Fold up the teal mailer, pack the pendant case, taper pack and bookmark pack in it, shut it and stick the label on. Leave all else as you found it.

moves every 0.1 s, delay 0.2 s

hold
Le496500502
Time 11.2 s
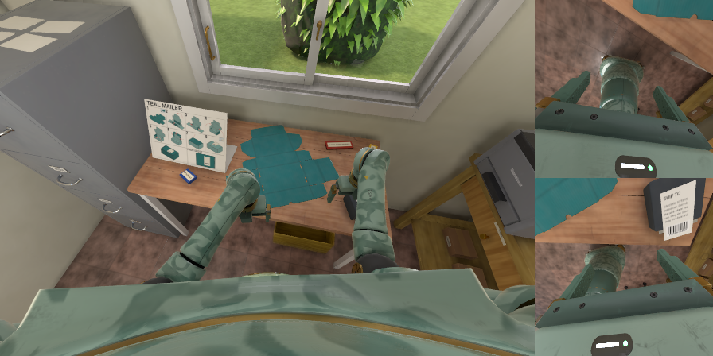C556 R576662333500600500600500505110e559608262 L490661314501600500600499504110e453609251 E497557

Le492499505
hold
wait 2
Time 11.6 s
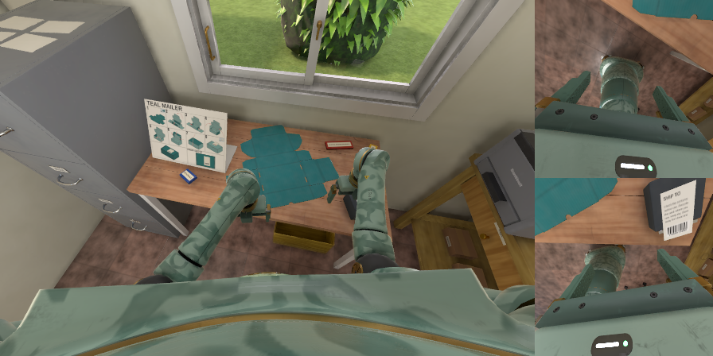C556 R576662333500600500600500505110e559608262 L490661314500600500600500504110e451609252 E497557

hold
B502500500
B506499501
B510499501
R500500501 L500500501 B514499502
B517498502
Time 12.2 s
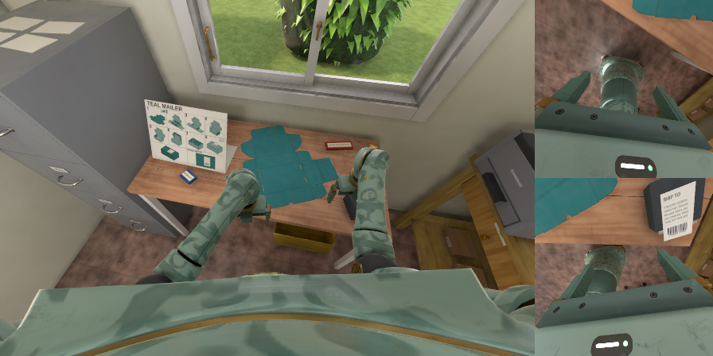C556 R576662333500600501600500505110e559608262 L490661314501600501600499504110e451609253 E497557

B520498502
B523498502
B526497503
B528497504
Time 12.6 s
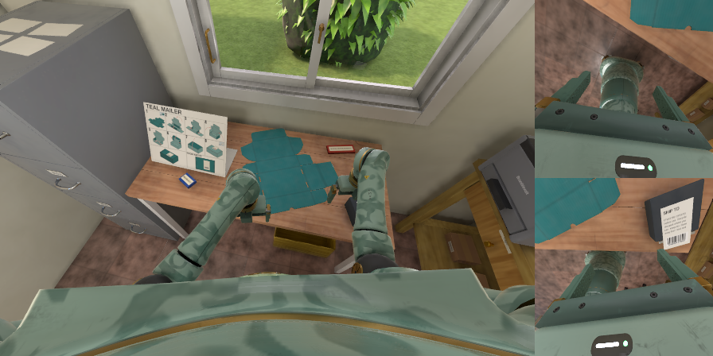C556 R576662333500600500600500505110e559608262 L490661314501600500600499504110e451609253 E497557

B529497504
B531497503
B532497503
B532497504
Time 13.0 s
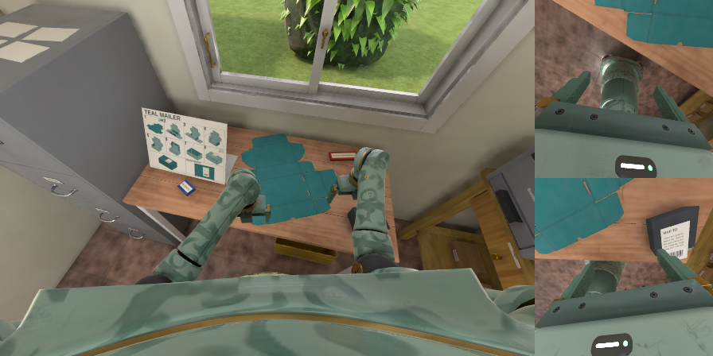C556 R576662333500600500600500505110e559608262 L490661314500600500600499504110e451609252 E497557

B532496504
B532496504
B531497503
B529497503
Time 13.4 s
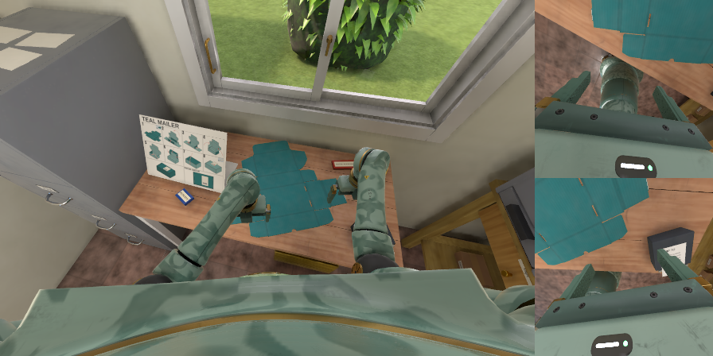C556 R576662333500600500600500505110e559608262 L490661314501600500600499504110e451609252 E497556

B527497503
B525498503
B523498503
B520498502
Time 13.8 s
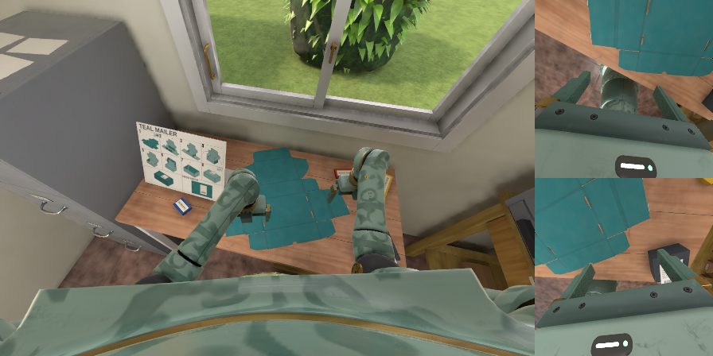C556 R576662333500600500600500505110e559608262 L490661314501600500600499504110e451609252 E497556

B516498502
B513499501
B509499501
B506499501
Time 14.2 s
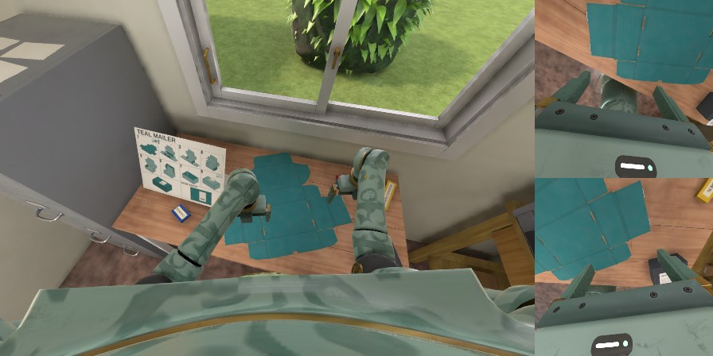C556 R576662333500600500600500505110e559608261 L490661314501600500600499504110e451609252 E497556

hold
hold
hold
hold
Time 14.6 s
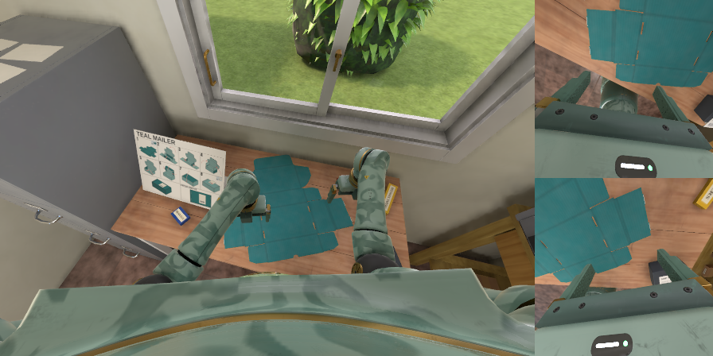C556 R576662333500600500600500505110e559608262 L490661314501600500600499504110e451609252 E497556

hold
hold
hold
L502497504501500500500
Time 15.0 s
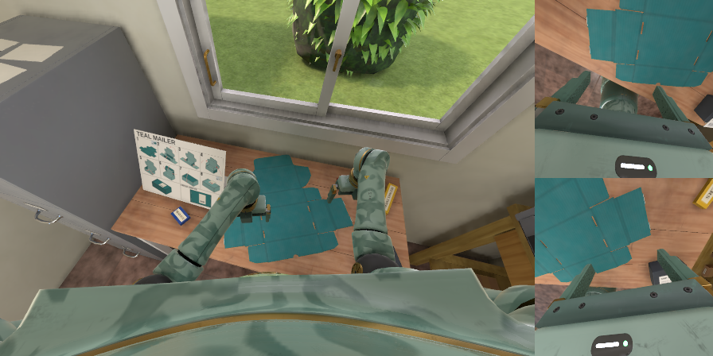C556 R576662333500600500600500505110e559608262 L490661314501600500600499504110e451609253 E497557

L505493513504501500500e493496513
L508489523508502499500e485492525
L508487531510502499500e479488534
L505485536510501500500e476482541
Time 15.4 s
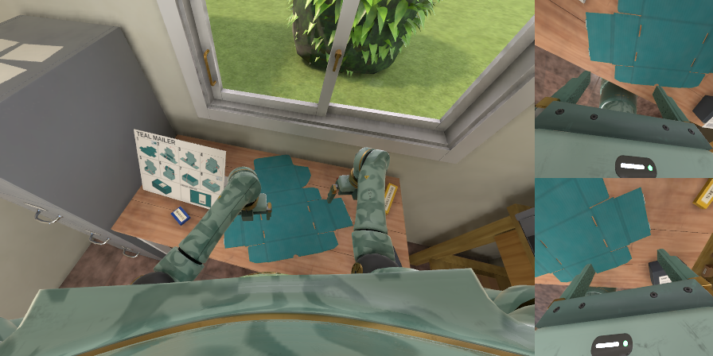C556 R576662333500600500600500505110e559608262 L491659316500600503600499504110e450609255 E497557

L499485539510500501500e473475545
L490486540510498501500e470469545
L478488539510496502500e468465542
L468490537508494503500e468462537
